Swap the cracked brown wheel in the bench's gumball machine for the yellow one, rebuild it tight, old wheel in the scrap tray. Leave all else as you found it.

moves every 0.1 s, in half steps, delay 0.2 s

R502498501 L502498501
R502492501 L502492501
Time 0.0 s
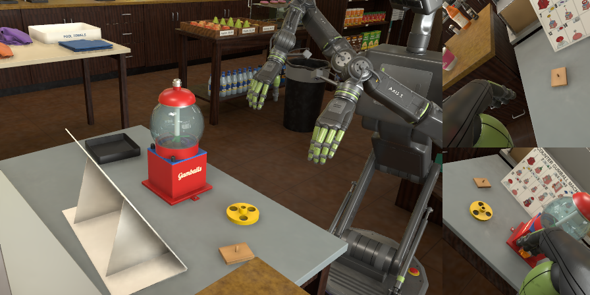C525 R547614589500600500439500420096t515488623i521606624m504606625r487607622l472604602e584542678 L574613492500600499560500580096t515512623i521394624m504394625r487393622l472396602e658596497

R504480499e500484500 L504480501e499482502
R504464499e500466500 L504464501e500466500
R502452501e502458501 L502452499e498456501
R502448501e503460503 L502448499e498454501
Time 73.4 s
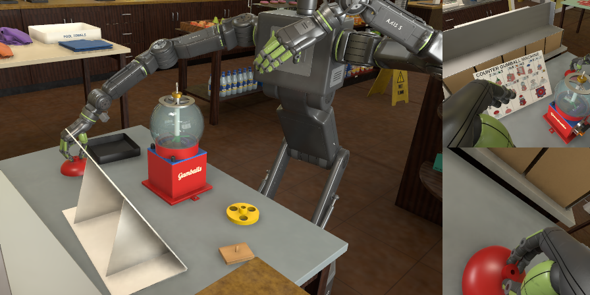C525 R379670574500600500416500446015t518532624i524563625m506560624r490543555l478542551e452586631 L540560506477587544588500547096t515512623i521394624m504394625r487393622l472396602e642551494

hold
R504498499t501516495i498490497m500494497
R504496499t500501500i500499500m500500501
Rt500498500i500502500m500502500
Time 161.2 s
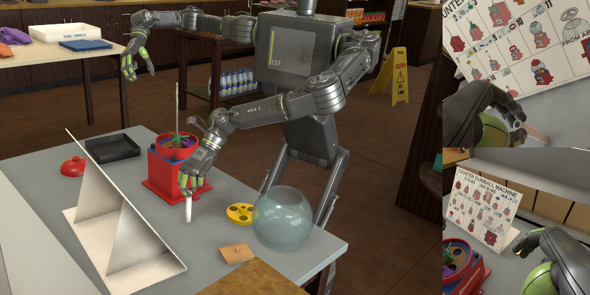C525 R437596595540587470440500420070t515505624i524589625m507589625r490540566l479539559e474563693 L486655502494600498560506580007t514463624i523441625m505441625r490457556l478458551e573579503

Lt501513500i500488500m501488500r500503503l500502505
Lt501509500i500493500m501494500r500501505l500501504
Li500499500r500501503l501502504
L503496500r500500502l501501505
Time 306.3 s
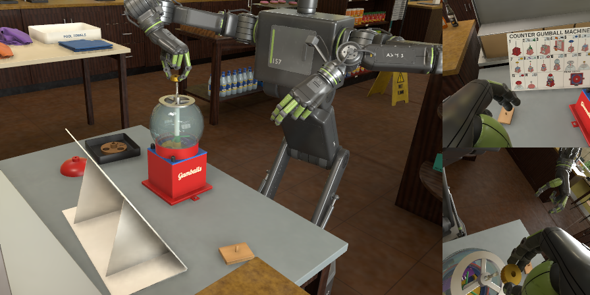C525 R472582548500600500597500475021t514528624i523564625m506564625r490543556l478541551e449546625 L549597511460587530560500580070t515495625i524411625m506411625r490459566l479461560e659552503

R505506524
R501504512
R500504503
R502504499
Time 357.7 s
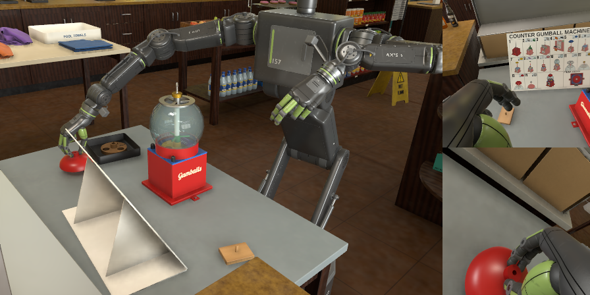C525 R381662572500600500416500445016t515533623i523563625m506563624r491541557l479541552e450577630 L549596511460587530560500580070t515495625i524411625m506411625r490459566l479461560e659552503

R581408484r500502499
R581406482499500498500
R580406480
R577406480500500497500e507466532
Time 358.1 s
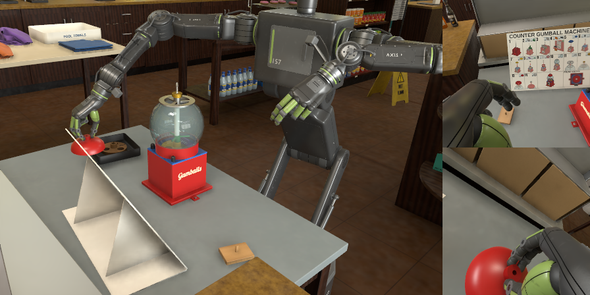C525 R394643569499600500416499445016t515533623i523563625m506563624r490542556l478542551e448562643 L549596511460587530560500580070t515495625i524411625m506411625r490459566l479461560e659552503

R577406480
R577406480
R578406481
R577404482
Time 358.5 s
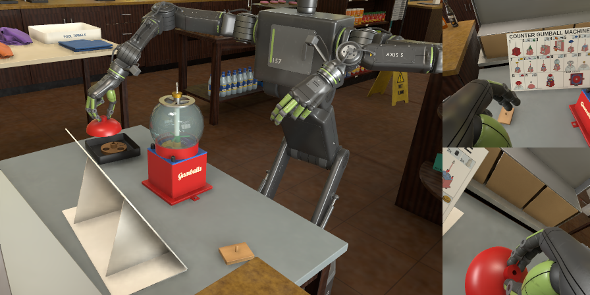C525 R409625566499600500416499446016t515533623i523563625m506563624r490543556l478542551e450554652 L549596511460587530560500580070t515495625i524411625m506411625r490459566l479461560e659552503

R577404482500498497500e503470498
R576404481e503464490
R576404481e502462483
R577404480
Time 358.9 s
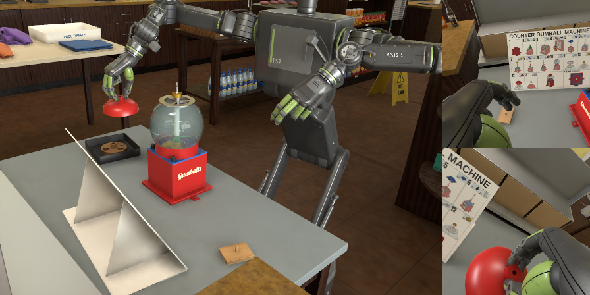C525 R425605563499600500416499445016t515533623i523562625m506563624r490543556l478542551e451549654 L549597511460587530560500580070t515495625i524411625m506411625r490459566l479461560e659552503

R578404481
R578406481
R583412480
R592424479e512442453
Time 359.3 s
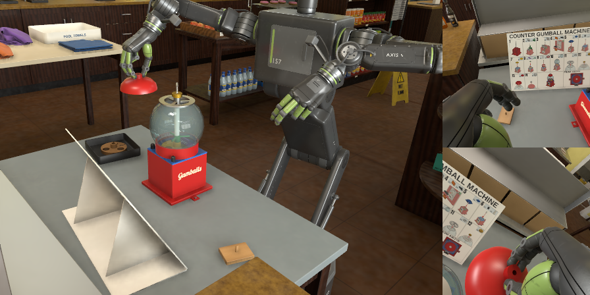C525 R441585559499600500416499445016t515533623i523562625m506563624r490543556l478542551e452541650 L549597511460587530560500580070t515495625i524411625m506411625r490459566l479461560e659552503

R602452479e514444449
R603482478e514454445
R578516484
R546540491
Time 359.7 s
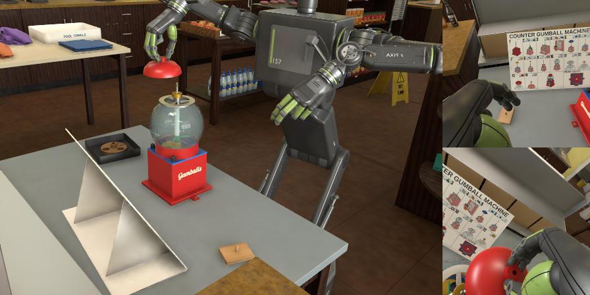C525 R461570554499600500416499445016t515533623i523562625m506563624r490543556l478542551e454530641 L549597511460587530560500580070t515495625i524411625m506411625r490459566l479461560e659552503

R519552498500502497500
R505550504
R501530504
R500510503
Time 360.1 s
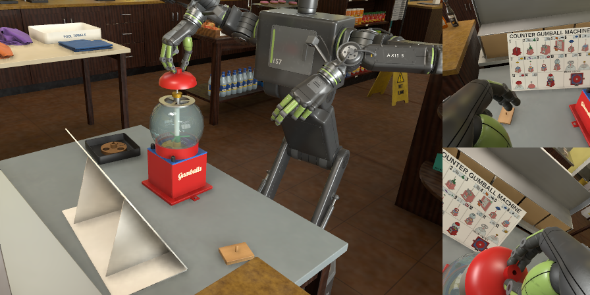C525 R473578551500600500416500446015t515533623i523562625m506563624r490543556l478542551e454528633 L549597511460587530560500580070t515495625i524411625m506411625r490459566l479461560e659552503

hold
hold
hold
hold
R498498504
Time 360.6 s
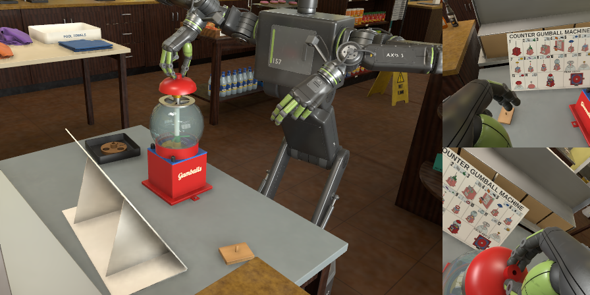C525 R473581552500600500416500446015t515533623i523562625m506563624r490543556l478542551e453530632 L549597511460587530560500580070t515495625i524411625m506411625r490459566l479461560e659552503

hold
hold
hold
R500502503497500502500
R500504503495500504500
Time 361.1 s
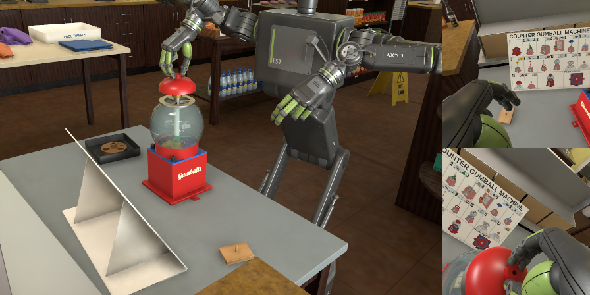C525 R472581552500600500416500446015t515533623i523562625m506563624r490543556l478542551e453530633 L549597511460587530560500580070t515495625i524411625m506411625r490459566l479461560e659552503

R500506503495500504500t504530487i498483494
R500506503
R500506503
R502504503
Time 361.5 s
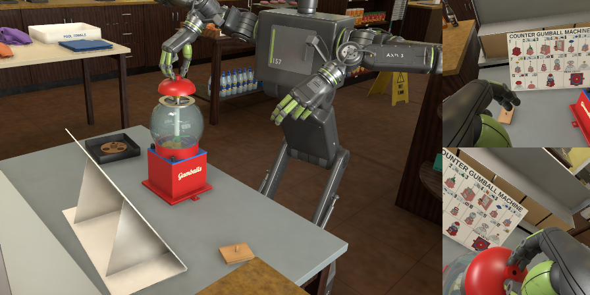C525 R472582552499600498416498446015t515533623i523562625m506563624r490543556l478542551e453531633 L549597511460587530560500580070t515495625i524411625m506411625r490459566l479461560e659552503

R502504503
R501506502
R500510503
R500510503
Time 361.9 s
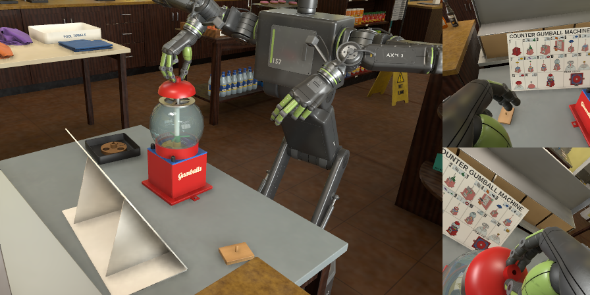C525 R472584552498600497416497446015t514533623i525562625m506563624r490543556l478542551e453532633 L549597511460587530560500580070t515495625i524411625m506411625r490459566l479461560e659552503

R500506503
Rt506530487i496483493
hold
hold
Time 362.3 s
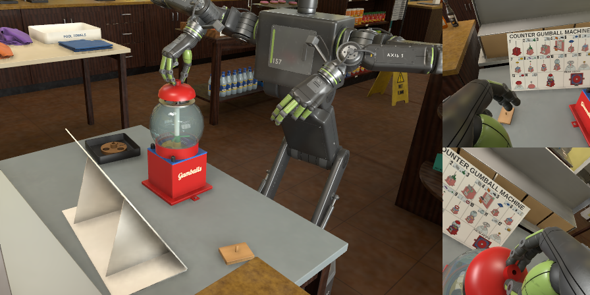C525 R472587552498600497416497446015t514533623i525562625m506563624r490543556l478542551e452533633 L549597511460587530560500580070t515495625i524411625m506411625r490459566l479461560e659552503

R501506502
R501514502e500500497
R500520503
R501516504500500500500
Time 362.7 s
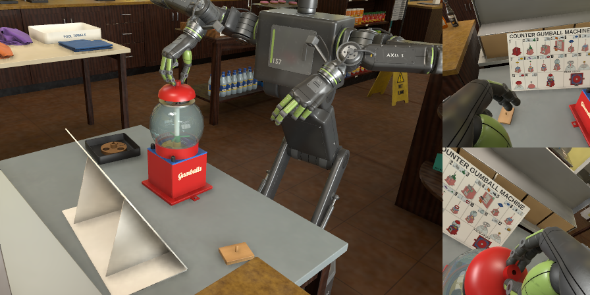C525 R472587552498600497416497446015t515533623i525562625m506563624r490543556l478542551e452533633 L549597511460587530560500580070t515495625i524411625m506410625r490459566l479461560e659552503

R501510504
hold
hold
R501502502t503516495i498491497m500494498
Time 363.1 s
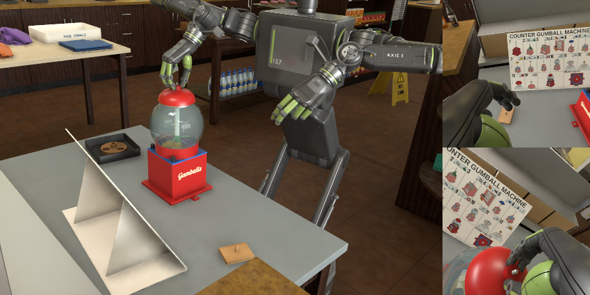C525 R472590552498600497416497446015t515533624i525562625m506563624r490543556l478542551e452534632 L549597511460587530560500580070t515495625i524411625m506411625r490459566l479461560e659552503

R501498502t500501500i500500501m500499500
Rt500498500i500502500m500502500
Rt500496500i500504500m500504500
Rt500490500i500509500m500510500r500499502l500499502
Rt500489500i499510500m500511501r500500504l500499504
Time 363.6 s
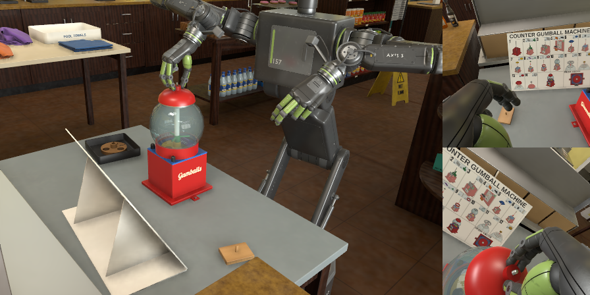C525 R472590552498600497416497446018t515530624i525563625m506564624r490543556l478542551e452534632 L549597511460587530560500580070t515495625i524411625m506411625r490459566l479461560e659552503

Rt500493500i499506500m500505501r500497505l500499503
Rt500498500r500498506l501499505
R500492503i500499500
R500466503r500500504l501499504
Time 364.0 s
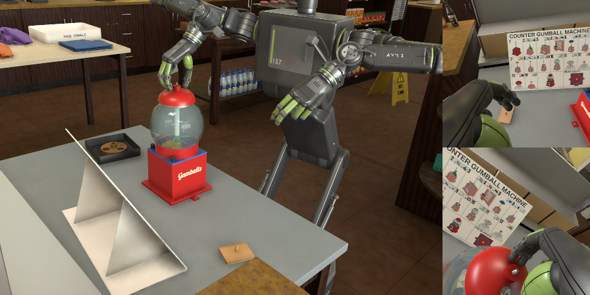C525 R472590552498600497416497446038t515520624i524573625m506574625r490542560l478540554e452534632 L549597511460587530560500580070t515495625i524411625m506411625r490459566l479461560e659552503

R494442509r500500502l500500502
R471460534500504500500r500500502
R443494560500510500500l500500501e496524581
R426526578502512499500
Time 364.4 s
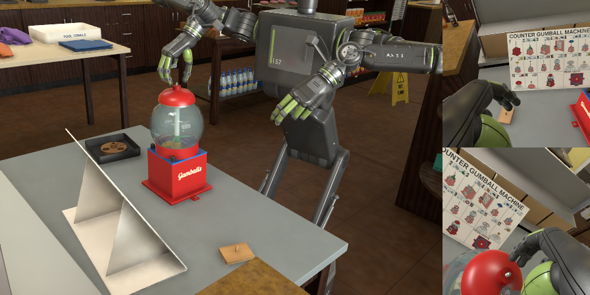C525 R471584552498600497416497446037t515521624i524572625m506573625r490540565l479539559e453532634 L549597511460587530560500580070t515495625i524411625m506411625r490459566l479461560e659552503

R425544584502512499500
R438564584502512499500
R455576584500512500500
R474586579500512500500
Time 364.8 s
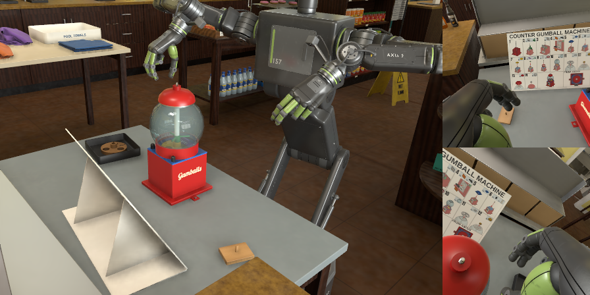C525 R459586565499600498412498452037t515521624i524572625m506573625r490540566l478539560e452542654 L549596511460586530560500580070t515495625i524411625m506411625r490459566l479461560e659552503

R490594577500514500500
R501598574502514499500
R502598573502512499500
R501598572500512500500
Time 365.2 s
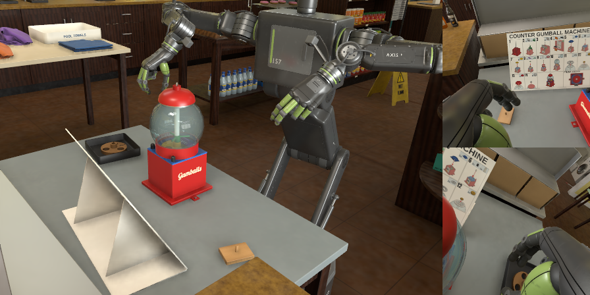C525 R449607585499600498408499462037t515521624i524572625m506573625r490540566l478539560e457556672 L549596511460587530560500580070t515495625i524411625m506411625r490459566l479461560e659552503

R501598572501512502500
R502598573503512500500e525502534
R501598574502514499500e520492523
R498598574500514500500e506486511
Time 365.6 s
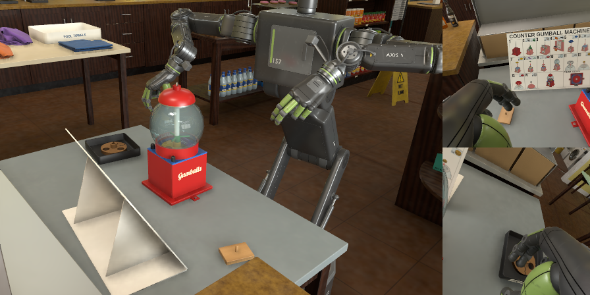C525 R449629601499600499405499470037t515521624i524572625m506573625r490540566l478539560e466564684 L549596511460587530560500580070t515495625i524411625m506411625r490459566l479461560e659552503

R500598573500512500500e495490496
R500592570503512500500e488496487
R500582563503510500500e480504480
R501558544502508499500
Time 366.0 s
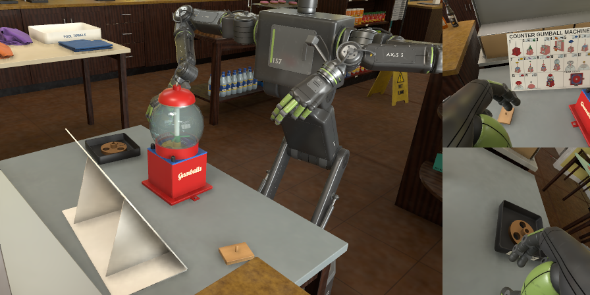C525 R448651616500600499402499479037t515521624i524572625m506573625r490540566l478539560e468561687 L549596511460587530560500580070t515495625i524411625m506411625r490459566l479461560e659552503

R502536529
R501516514
hold
hold
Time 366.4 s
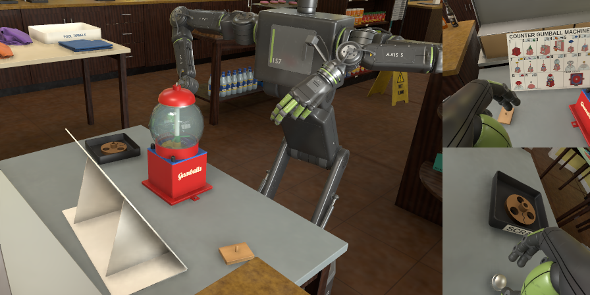C525 R448666626500600500401500485037t515521624i524572625m506573625r490540566l478539560e465562683 L549596511460587530560500580070t515495625i524411625m506411625r490459566l479461560e659552503

hold
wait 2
R502498496
R502498496500502500500
hold
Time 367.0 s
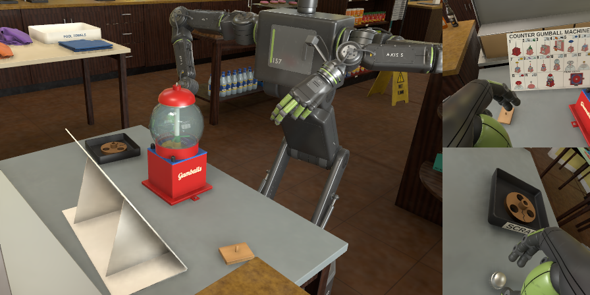C525 R448666627500600500401500485037t515521624i524572625m506573625r490540566l478539560e465562683 L549596511460587530560500580070t515495625i524411625m506411625r490459566l479461560e659552503

hold
R500522503
R501544504
R500550503
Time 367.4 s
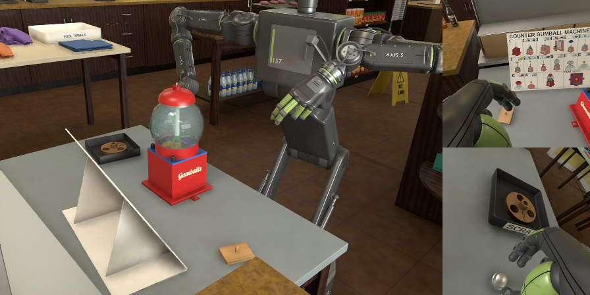C525 R448667626500600500401500486037t515521624i524572625m506573625r490540566l478539560e464562683 L549596511460587530560500580070t515495625i524411625m506411625r490459566l479461560e659552503

R498544501501500502500e484528469
R501526502
hold
hold
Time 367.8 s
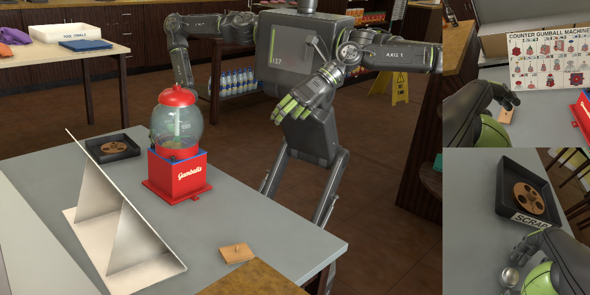C525 R448676626500600500401500486037t515521624i524572625m506573625r490540566l478539560e460567675 L549597511460587530560500580070t515495625i524411625m506411625r490459566l479461560e659552503

hold
Ri499500500
hold
Rt500511500i500489500m500488500
hold
Rt500511500i500489500m500493500
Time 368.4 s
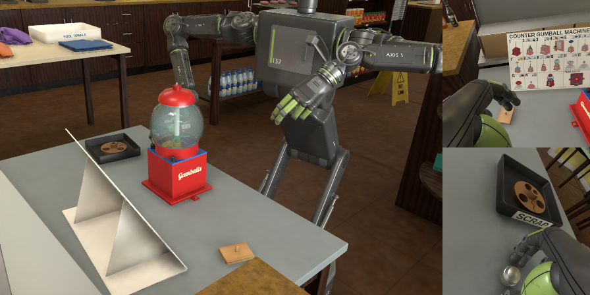C525 R448677627500600500401500486036t515521624i523572625m506572625r490540566l478539560e460568675 L549596511460587530560500580070t515495625i524411625m506411625r490459566l479461560e659552503

Rt501507498i499497499m500497498r500500499l500500499
Rt502519494i498492497m500493496r500500497l500500497
Rt504530487i497485494m500486493l501500497
Rt504531487i498483494r500500497
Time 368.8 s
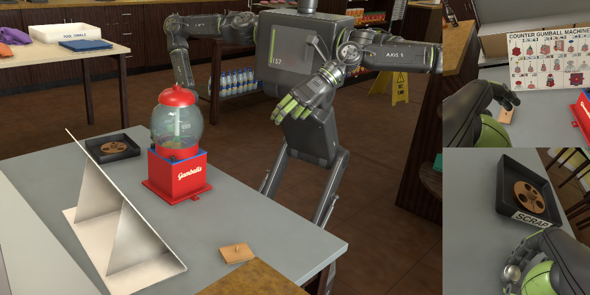C525 R448677627500600500401500486020t515529625i524564626m506563625r490540566l478539560e460568675 L549596511460587530560500580070t515495625i524411625m506411625r490459566l479461560e659552503

Rt504531486i497481493m499484493r500500497l501501498
Rt503530487l501501498
Rr500500497l500500498
Rr500500497l500500498
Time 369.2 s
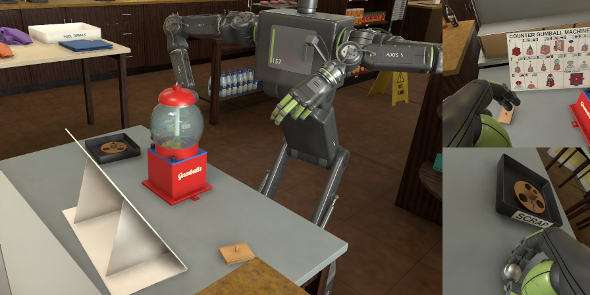C525 R448677627500600500401500486016t515532623i524564625m507562624r490540562l479540556e460568675 L549596511460587530560500580070t515495625i524411625m506411625r490459566l479461560e659552503

R500492500
R500478500m500485493r500501497l500501498
R502458493500494500500
R505438486500486500500
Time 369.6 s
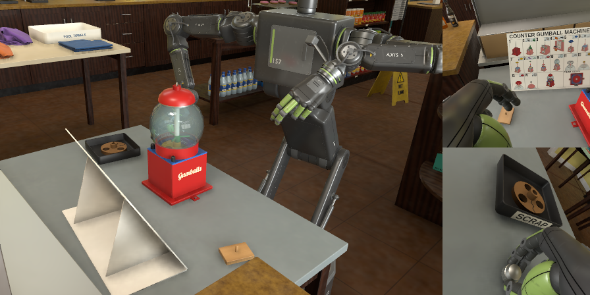C525 R448676627500600500401500486016t515532624i523564625m506562624r490540559l479540553e460568675 L549596511460587530560500580070t515495625i524411625m506411625r490459566l479461560e659552503

R510418473497468500500r499501499l500501498
R512402453497444500500
R516396441497428500500
R516394438498424501500r500502499
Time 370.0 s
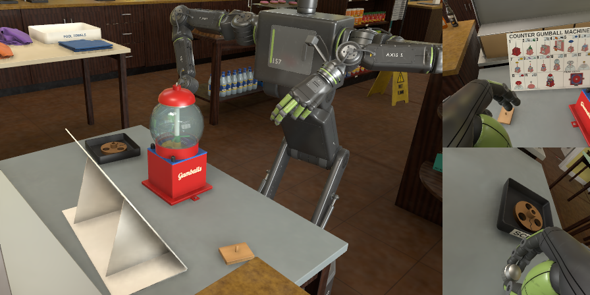C525 R449662623500600500405500469016t515532624i523564625m506562625r490542557l478541551e465561684 L549596511460587530560500580070t515495625i524411625m506411625r490459566l479461560e659552503

R514398442498428501500
R512408449498436501500
R510416453498440501500e510458500
R508422457498444501500e503460490
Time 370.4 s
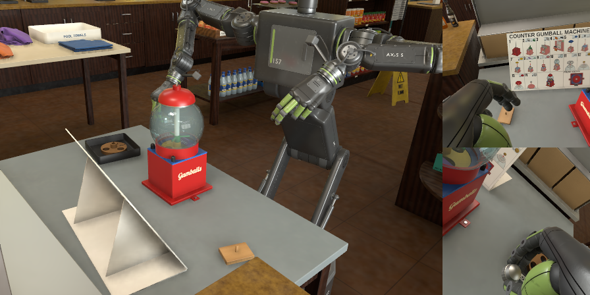C525 R453640610500600500435500424016t515532624i523564625m506562625r490543556l478542551e475550693 L549596511460587530560500580070t515495625i524411625m506411625r490459566l479461560e659552503

R506426458498450501500e495458484
R507430460500452500500e492470483
R508426454500448500500e486496485
R513420448500440500500e476532488
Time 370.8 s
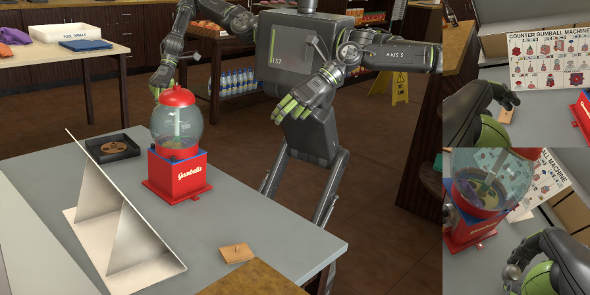C525 R455625602500600500466500406016t515532624i523564625m506562625r490543556l478542551e475541691 L549596511460587530560500580070t515495625i524411625m506411625r490459566l479461560e659552503

R517412440498434501500
R520410430499428498500
R521414422500424497500
R523420418500426500500e415616366
